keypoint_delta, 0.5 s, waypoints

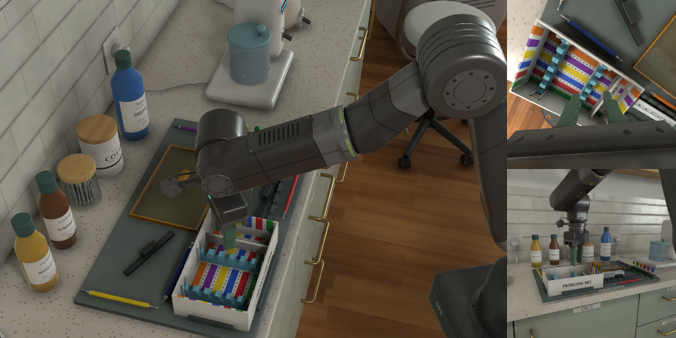R -49 905 756, -1 100 0, -37 -1 93, 36. Base. Camera 1007, 0 70 71, 100 0 0

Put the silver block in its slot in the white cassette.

R510502582527499520475500478 B500500500
